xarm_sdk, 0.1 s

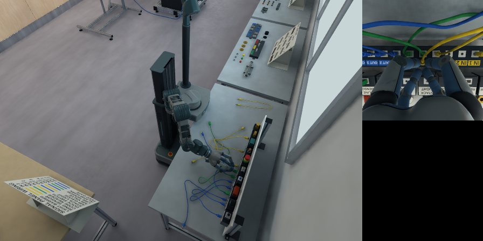R 495 -377 96, 95 -2 -31, 23 70 67, 13, tips 0 -19 158, 20 0 158, 0 12 155, -15 0 155. Base. Camera 452 -1027 1385, -25 54 -81, 91 41 -1
arm.set_servo_cartesian([494.9, -376.8, 96.0, 114.4, 42.4, 105.5])
arm.set_gripper_position(67)
arm.move_thumb(0.0, -19.4, 157.6)
arm.move_index(19.8, 0.0, 157.6)
arm.move_middle(0.0, 12.2, 155.2)
arm.move_ring(-15.3, 0.0, 155.3)
base.move(0.0, 0.0, 0.0)

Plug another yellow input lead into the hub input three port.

arm.set_servo_cartesian([496.0, -377.1, 95.5, 114.4, 42.4, 105.5])
arm.set_gripper_position(51)
arm.move_thumb(0.0, -16.0, 156.3)
arm.move_index(14.8, 0.0, 155.5)
arm.move_middle(0.0, 12.9, 155.5)
arm.move_ring(-16.1, 0.0, 155.6)
base.move(0.1, 0.0, 0.0)
